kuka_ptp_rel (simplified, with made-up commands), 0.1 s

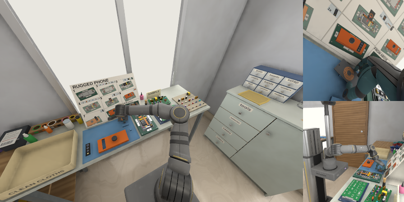R joints 46 67 87 104 -106 73 82, 557 67 857, 0 0 -100, 95 -30 0, 23, tips 13 14 90, 13 63 91, 6 37 60. Torso joints 457. Base. Camera 16 119 1440, 69 -35 -63, -46 -89 0

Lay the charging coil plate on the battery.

GRIP(8.1)
